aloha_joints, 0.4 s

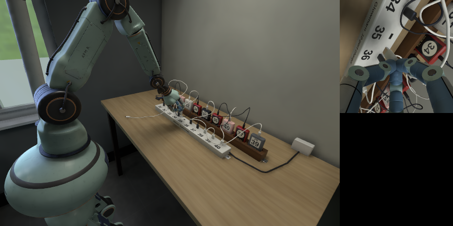R joints -5 26 122 33 -12 -29, 556 23 126, 61 -5 -79, 79 1 61, 0, tips 0 -8 147, 7 3 147, -6 3 147. Torso joints 314. Base. Camera -3 -620 556, 53 70 -48, 81 -59 3
[-0.089, 0.451, 2.135, 0.572, -0.210, -0.506, 0.00, 0.000, -0.008, 0.147, 0.007, 0.003, 0.147, -0.006, 0.003, 0.147, 0.314, 0.000, 0.000, 0.000]

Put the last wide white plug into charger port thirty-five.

[-0.114, 0.566, 2.032, 0.644, -0.249, -0.509, 0.00, 0.000, -0.001, 0.143, -0.001, -0.001, 0.142, 0.003, -0.001, 0.142, 0.314, 0.000, 0.000, 0.000]
